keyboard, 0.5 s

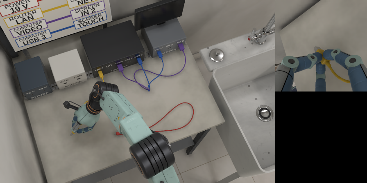R -224 1365 371, -50 81 -30, 48 55 68, 6, tips 0 -6 145, 12 6 147, -11 5 147. Base. Camera 1454, 1 93 36, 100 -1 0

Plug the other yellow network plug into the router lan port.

> d3 r8 w35 i20 e23 x6 thumb 0 -1 1 middle 1 0 0
